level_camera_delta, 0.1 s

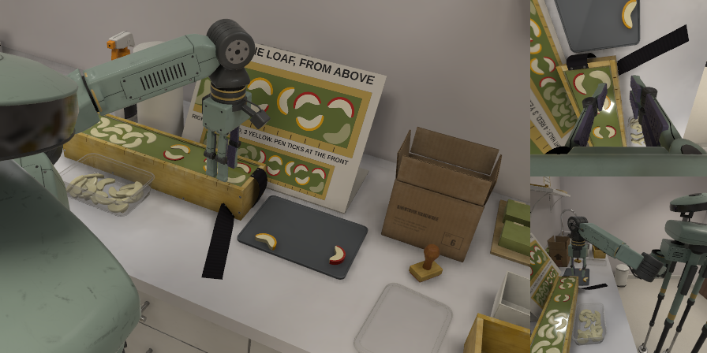R -34 595 892, 0 100 0, -53 0 -85, 38. Base. Camera 723, 4 57 82, 100 -8 0

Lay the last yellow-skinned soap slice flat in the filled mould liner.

R554502455500508499500 B500500500
